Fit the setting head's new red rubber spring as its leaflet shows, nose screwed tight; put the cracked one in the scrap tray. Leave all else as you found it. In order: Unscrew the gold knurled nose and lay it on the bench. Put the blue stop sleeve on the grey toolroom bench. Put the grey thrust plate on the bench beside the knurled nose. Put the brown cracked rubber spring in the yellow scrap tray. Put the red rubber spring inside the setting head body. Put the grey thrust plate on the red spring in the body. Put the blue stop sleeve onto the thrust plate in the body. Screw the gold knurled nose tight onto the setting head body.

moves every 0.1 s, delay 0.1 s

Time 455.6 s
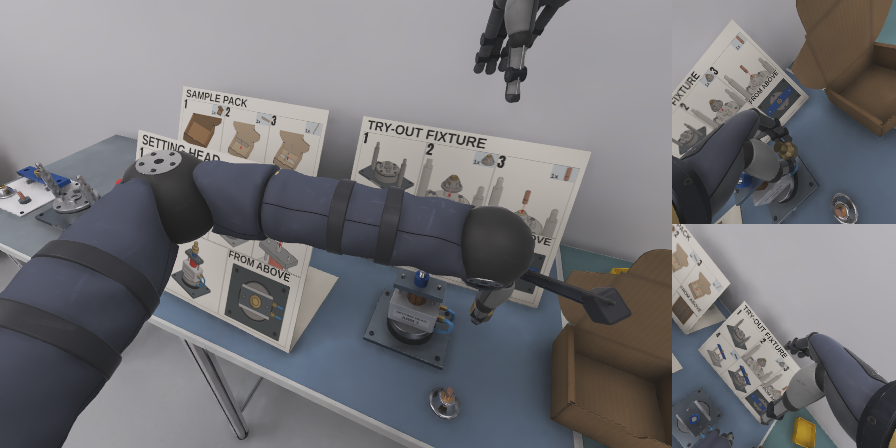C540 R550528360500600500506500600096t515488623i521606624m504606625r487607622l472604602e601521291 L553598323500600500436500423022t515472624i524435626m506435625r490457556l478458551e457546318

L507514495500518499500
L506514496500518499500
L506514496500517500500
L507514495500517500500
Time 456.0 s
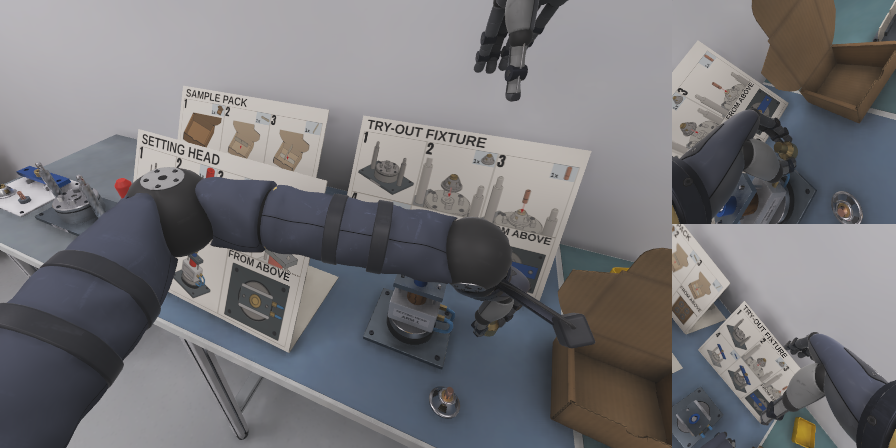C540 R550527360500600500506500600096t515488623i521606624m504606625r487607622l472604602e601521291 L556605321500600500418500443022t515472624i524435626m506435625r490457556l478458551e455551319

L507516495500517500500e501518499
Re500501501 L505525496500513500500e499533498
L503535497500508499500e498542496
L501533499500504499500e500536495
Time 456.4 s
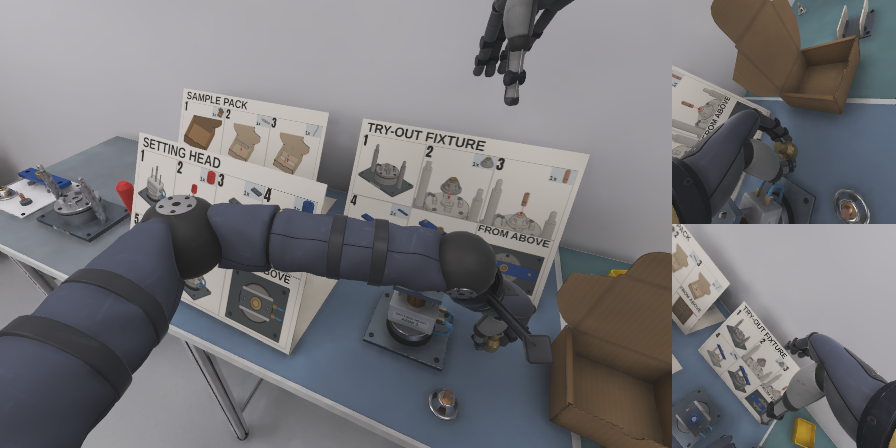C540 R550528360500600500506500600096t515488623i521606624m504606625r487607622l472604602e601521291 L558614319500600500407500464022t515472624i524435626m506435625r490457556l478458551e455561318

L500523501
L500517499
L500511498500500500500e500512497
L500505500e500509498
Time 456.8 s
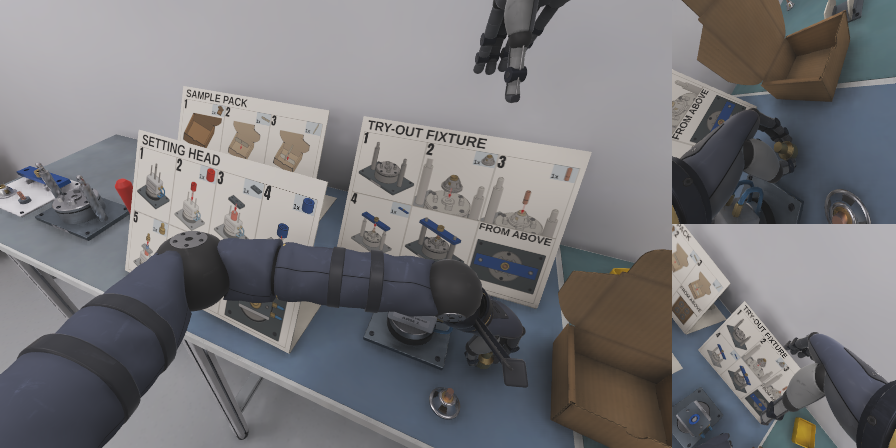C540 R550528360500600500506500600096t515488623i521606624m504606625r487607622l472604602e601521291 L559625319500600500406500467022t515472624i524435626m506435625r490457556l478458551e455572316

hold
hold
hold
Lt501490497i499505498m499505498
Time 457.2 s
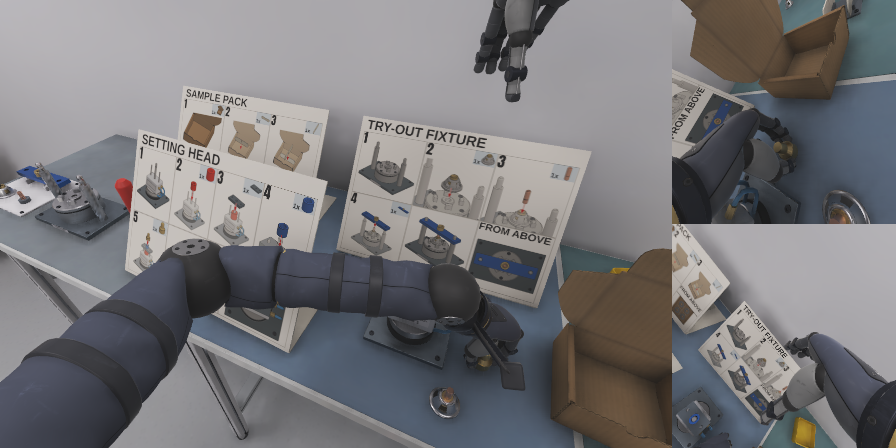C540 R550528360500600500506500600096t515488623i521606624m504606625r487607622l472604602e601521291 L559627319500600500406500467022t515472624i524435626m506435625r490457556l478458551e455574316

L500500500500499500500t500497499i500502499m500502499
Lt500501500i500499500m500499500
L500499499500499500500t500502500i500498500m501498500
L500494499t500503500i500496500m500496500
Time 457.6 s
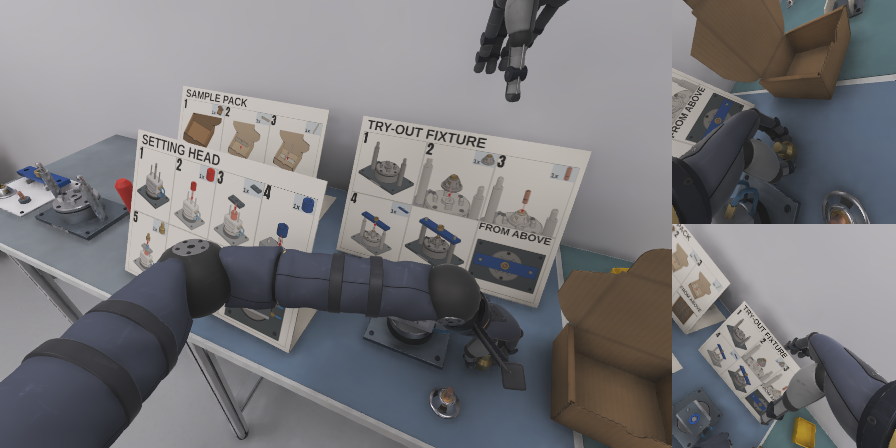C540 R550528360500600500506500600096t515488623i521606624m504606625r487607622l472604602e601521291 L559627319500600500406500466025t515474624i524434625m506434626r490457556l478458551e455574316

L500487499t500504500i500495500m500496500
L499477500t500506500i500493500m500493500r500502503l500501501
L498469501500499500500t500502500i500498500m500498500r500501503l501502505
L494462504500494500500r500502507l500501504
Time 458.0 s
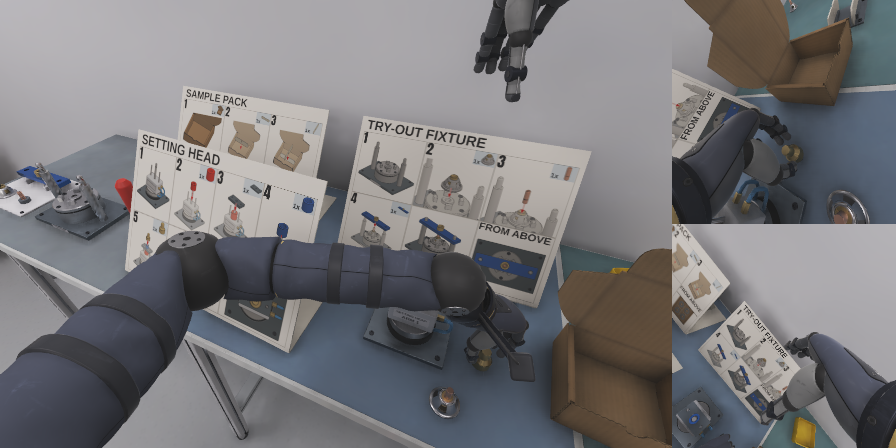C540 R550528360500600500506500600096t515488623i521606624m504606625r487607622l472604602e601521291 L559619319501600500406501465036t514478624i524428625m506428626r490458558l478459552e455571317

L488461507500490500500l500501503
L483467511500486500500r500500504l500500502e488477505
L479473514500483501500r500500502e486480504
L478476514500483501500r500500502l501500502
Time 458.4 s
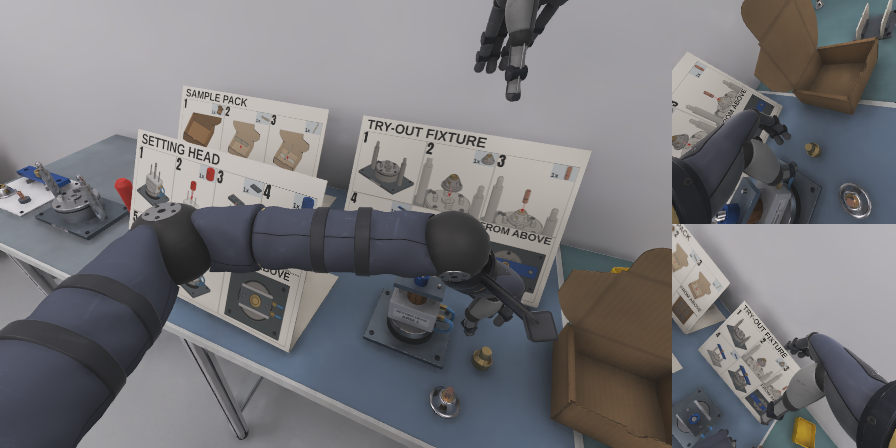C540 R550527360500600500506500600096t515488623i521606624m504606625r487607622l472604602e601521292 L553604323501600500414501450034t515478624i524429625m506429625r490459564l478460556e452562319

L479477514500483500500
L479478514500482500500l500500502
L479476514500482500500r500500501
L479476514499482501500
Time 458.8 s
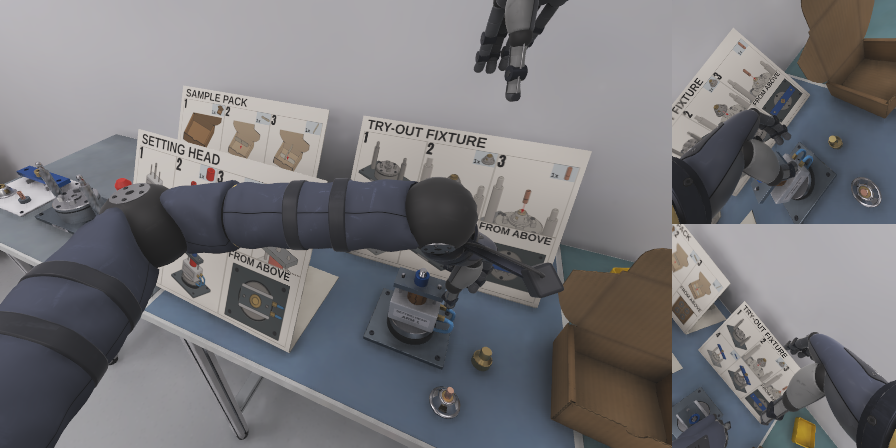C540 R550527360500600500506500600096t515488623i521606624m504606625r487607622l472604602e601521291 L544594329501600500430501428034t515478624i524429625m506429625r490459565l478460558e446556320

L479477514500483501500
L480479513500484500500
L482482511500485500500l501501501
L489496508500490501500
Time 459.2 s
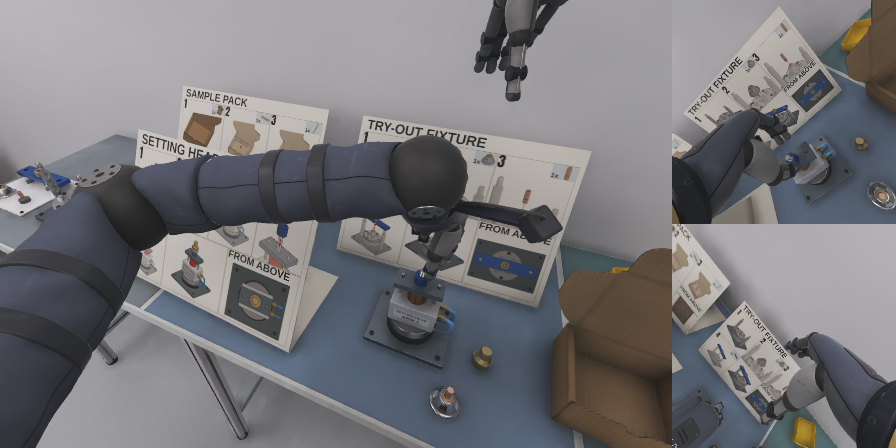C540 R550527360500600500506500600096t515488623i521606624m504606625r487607622l472604602e601521292 L534583335501600500453501412034t515478624i524429625m506429625r490459566l478461559e442549320

L495509504500496501500e498500500
L498510501
hold
L500501500
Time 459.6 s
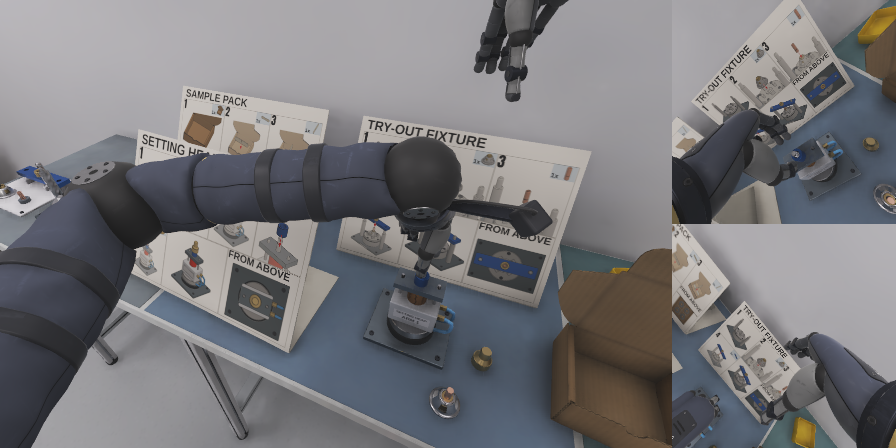C540 R550528360500600500506500600096t515488623i521606624m504606625r487607622l472604602e601521291 L532586336500600500456500410034t515478624i524429625m506429625r490459566l479461560e441550320

hold
hold
L500505500500499500500
L500510500
L500515499500499500500
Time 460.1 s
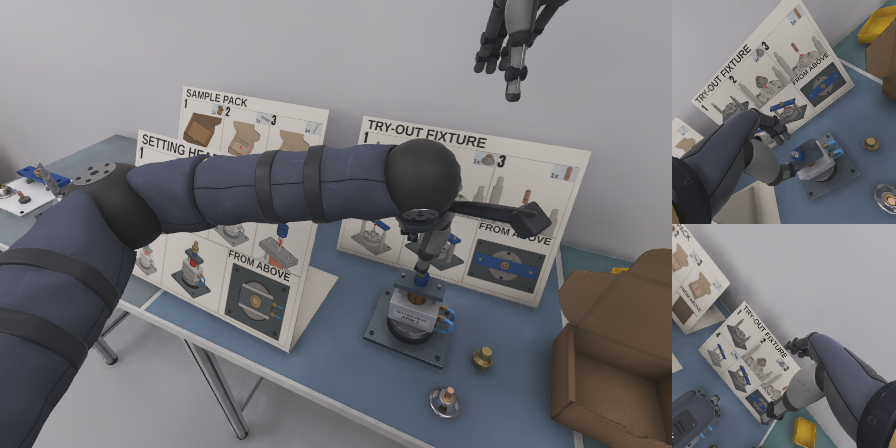C540 R550527360500600500506500600096t515488623i521606624m504606625r487607622l472604602e601521292 L532587336500600500457500410034t515478624i524429625m506429625r490459566l479461560e441550320

L500517499m500501500
L500515500t501495499i500502499m500503499r500500499l500500499
L500511500t500498500i500502500m500502500r500501500l500499500
L500506500t501496500m500502500
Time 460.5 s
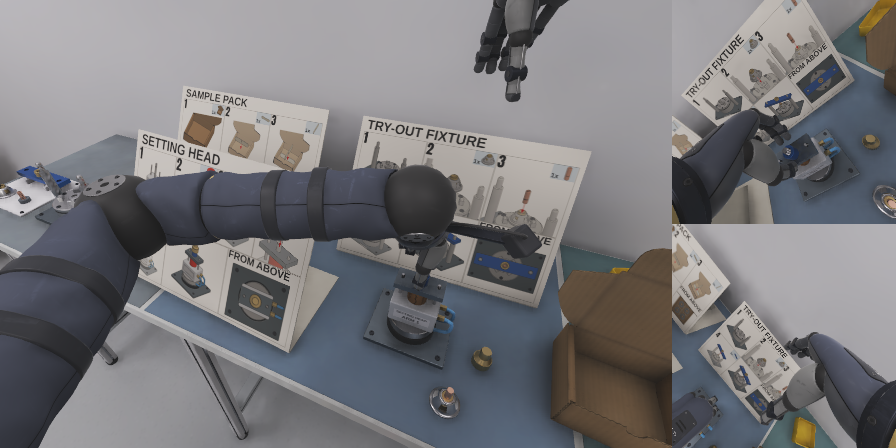C540 R550527360500600500506500600096t515488623i521606624m504606625r487607622l472604602e601521291 L532593336500600500457500409033t515477624i524429625m506430625r490459566l479461560e441554320

Lt501494499i499503500m500503499r500500498l500499498
Lt500499500i499500500m500501500r500499500l500501500
Lt500498500i500503500m500504500l500501500
Lt499499501i500503501m500504501r500500501
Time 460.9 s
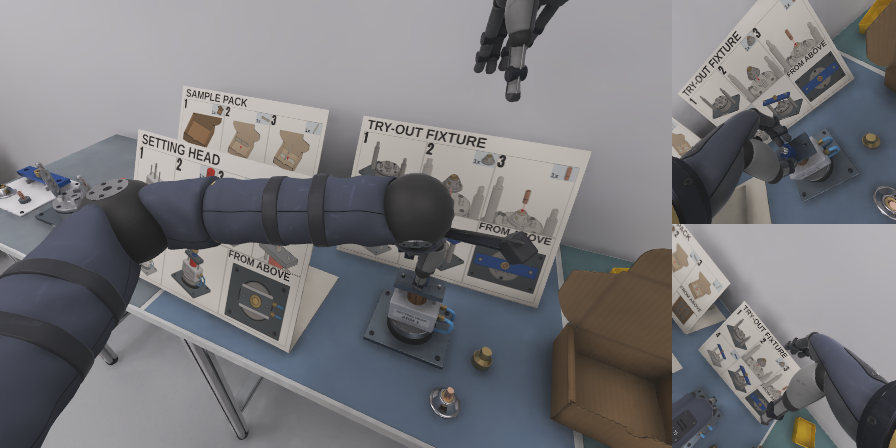C540 R550527360500600500506500600096t515488623i521606624m504606625r487607622l472604602e601521291 L532595336500600500458500409024t516472624i523432625m506433625r490460565l478460558e441555320

hold
Lt500497500i500505500m500505500
Lt500495500i500507500m500505500
Lt500500499i500507500m500506500
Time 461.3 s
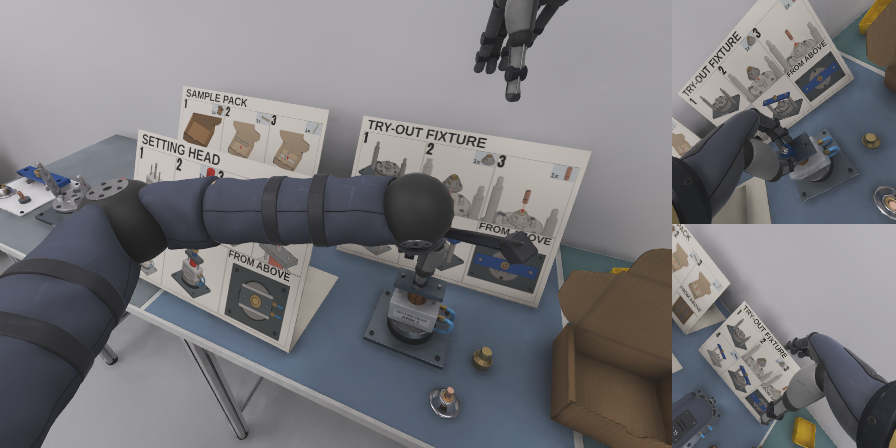C540 R550527360500600500506500600096t515488623i521606624m504606625r487607622l472604602e601521291 L532595336500600500457500409020t515471624i523435626m506437626r490460566l478461559e441555320

Lt500501500i500506500m500500499
Lt500495499i500502499m500502499
Lt501489498i500502498m500503498r500500498l501499499
Lt501488497r500500497l501499497
